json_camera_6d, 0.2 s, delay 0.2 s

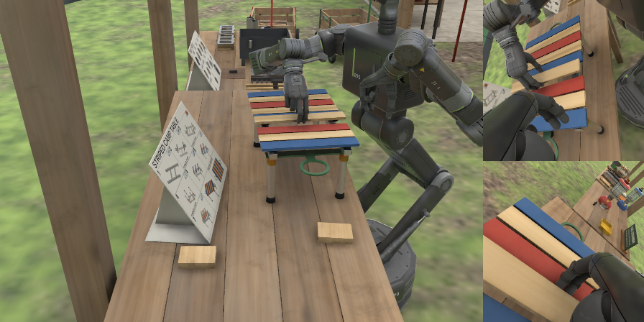R 192 -148 1595, 2 87 49, 8 49 -87, 40, tips 15 18 124, 24 73 126, 6 73 125, -10 43 56, -22 42 51. L 386 -142 1359, 6 90 43, 51 34 -79, 58, tips 15 -10 124, 24 -84 125, 6 -84 125, -10 -40 66, -22 -39 60. Base. Camera 1717, -1 -86 -51
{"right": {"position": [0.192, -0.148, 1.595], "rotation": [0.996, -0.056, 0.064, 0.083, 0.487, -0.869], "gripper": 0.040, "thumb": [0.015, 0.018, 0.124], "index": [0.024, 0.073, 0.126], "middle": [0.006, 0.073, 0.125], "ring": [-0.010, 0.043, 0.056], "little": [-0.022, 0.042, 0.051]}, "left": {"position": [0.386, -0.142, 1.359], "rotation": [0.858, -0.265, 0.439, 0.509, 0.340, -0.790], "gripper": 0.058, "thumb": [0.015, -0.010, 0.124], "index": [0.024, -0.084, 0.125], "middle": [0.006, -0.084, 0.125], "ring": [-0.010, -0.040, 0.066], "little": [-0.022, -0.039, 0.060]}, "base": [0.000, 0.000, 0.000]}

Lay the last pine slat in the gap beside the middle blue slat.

{"right": {"position": [0.195, -0.144, 1.598], "rotation": [0.996, -0.051, 0.074, 0.090, 0.479, -0.873], "gripper": 0.025, "thumb": [0.016, 0.036, 0.121], "index": [0.023, 0.063, 0.124], "middle": [0.006, 0.065, 0.123], "ring": [-0.010, 0.042, 0.057], "little": [-0.022, 0.042, 0.050]}, "left": {"position": [0.386, -0.142, 1.358], "rotation": [0.858, -0.265, 0.439, 0.510, 0.341, -0.790], "gripper": 0.059, "thumb": [0.015, -0.010, 0.124], "index": [0.024, -0.084, 0.125], "middle": [0.006, -0.084, 0.125], "ring": [-0.010, -0.040, 0.066], "little": [-0.021, -0.039, 0.060]}, "base": [0.000, 0.000, 0.000]}
